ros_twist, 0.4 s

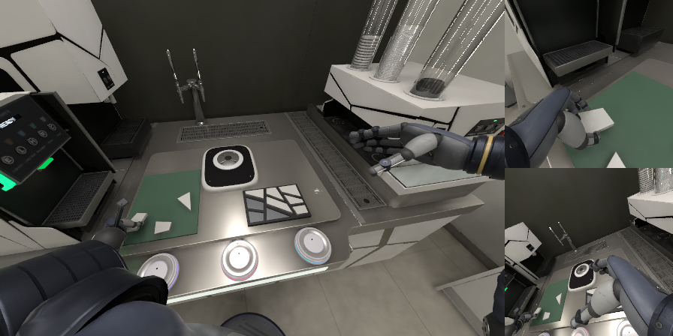R 468 -73 1383, -23 85 -47, 97 25 -2, 96, tips 15 -12 123, 21 106 124, 4 106 125, -13 107 122, -28 104 102. L 254 597 978, 55 10 -83, 18 -98 0, 27, tips 15 -17 124, 15 -74 125, 6 -44 64, -10 -41 57, -22 -40 52. Camera 126 33 1595, 67 28 -69, 39 -92 0

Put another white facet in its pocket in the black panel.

right_twist: {linear: {x: 0.000, y: 0.000, z: 0.000}, angular: {x: 0.00, y: 0.00, z: 0.00}}
right_gripper: {position: 0.096}
right_thumb: {thumb_x: 0.000, thumb_y: 0.000, thumb_z: 0.000}
right_index: {index_x: 0.000, index_y: 0.000, index_z: 0.000}
right_middle: {middle_x: 0.000, middle_y: 0.000, middle_z: 0.000}
right_ring: {ring_x: 0.000, ring_y: 0.000, ring_z: 0.000}
right_little: {little_x: 0.000, little_y: 0.000, little_z: 0.000}
left_twist: {linear: {x: 0.115, y: -0.157, z: 0.068}, angular: {x: 0.00, y: 0.00, z: -0.66}}
left_gripper: {position: 0.012}
left_thumb: {thumb_x: 0.000, thumb_y: 0.000, thumb_z: 0.000}
left_index: {index_x: 0.000, index_y: 0.000, index_z: 0.000}
left_middle: {middle_x: 0.000, middle_y: -0.003, middle_z: -0.002}
left_ring: {ring_x: -0.001, ring_y: -0.006, ring_z: -0.004}
left_little: {little_x: -0.001, little_y: -0.003, little_z: -0.003}
